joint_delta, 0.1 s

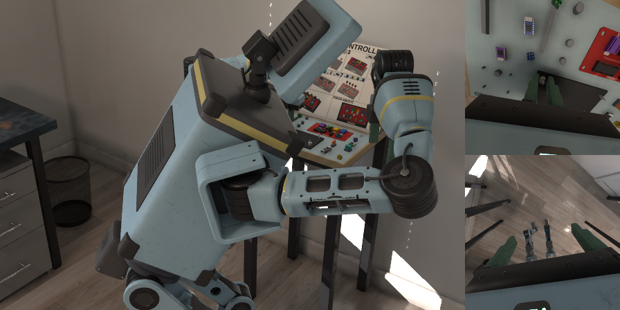R joints 134 31 -65 109 -67 115 -95, 411 -132 1102, 0 0 -100, 0 -100 0, 110. L joints -33 75 63 113 83 -90 59, 337 560 841, 1 0 -100, 77 -64 1, 17. Torso joints 355. Base. Camera -87 -1296 1757, 11 87 -48, 99 -12 0

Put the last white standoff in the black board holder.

L502500504501502494500509 B500500500
